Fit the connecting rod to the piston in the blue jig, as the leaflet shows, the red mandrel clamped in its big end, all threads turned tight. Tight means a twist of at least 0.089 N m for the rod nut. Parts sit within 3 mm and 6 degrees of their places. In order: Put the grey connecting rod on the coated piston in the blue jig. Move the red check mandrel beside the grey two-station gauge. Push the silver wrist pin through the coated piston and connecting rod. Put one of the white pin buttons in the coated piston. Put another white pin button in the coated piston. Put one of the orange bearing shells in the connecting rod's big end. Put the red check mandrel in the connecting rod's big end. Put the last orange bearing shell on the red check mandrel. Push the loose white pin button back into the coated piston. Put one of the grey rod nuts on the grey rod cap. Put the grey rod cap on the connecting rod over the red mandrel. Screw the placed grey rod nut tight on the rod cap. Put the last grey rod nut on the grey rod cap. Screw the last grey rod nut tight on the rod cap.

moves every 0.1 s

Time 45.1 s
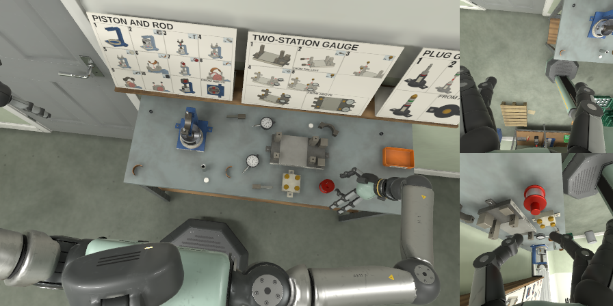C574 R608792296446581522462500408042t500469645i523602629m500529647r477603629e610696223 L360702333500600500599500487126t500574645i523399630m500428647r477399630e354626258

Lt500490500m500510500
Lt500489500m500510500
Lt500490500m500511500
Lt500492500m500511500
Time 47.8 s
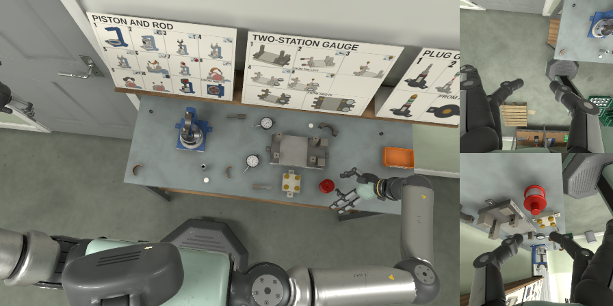C574 R608792296446581522462500408042t500469645i523602629m500529647r477603629e610696223 L360702333500600500599499487042t500531645i523405635m500471646r477405635e354626257

hold
hold
L499500499i500496496r500496496
Li500496496r500496496
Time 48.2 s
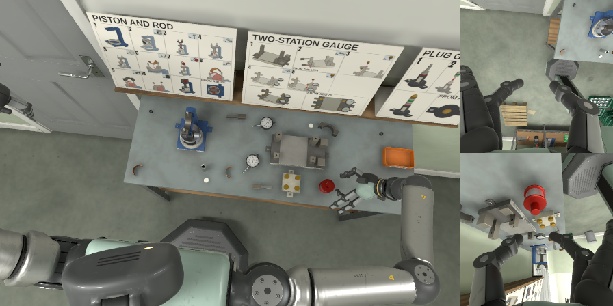C574 R608792296446581522462500408042t500469645i523602629m500529647r477603629e610696223 L360702333500600500599499487042t500531645i523401632m500471646r477401632e354626257

L498500499
L496501497500499500500
L493503496501497499500
L489505495501496498500
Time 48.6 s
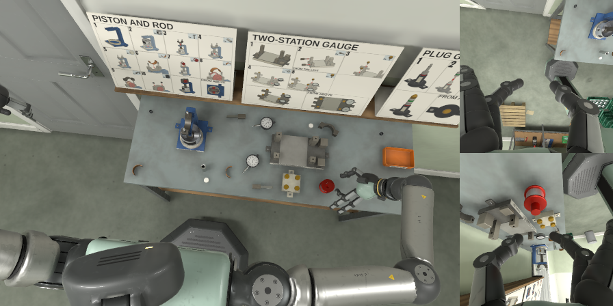C574 R608792296446581522462500408042t500469645i523602629m500529647r477603629e610696223 L359702333501600500599499489042t500531645i523402633m500471646r477402633e353627256

R498499499 L485508493501495498500
L482511492501494498500
R499499499 L480514490502493498500
L480518489502492497500
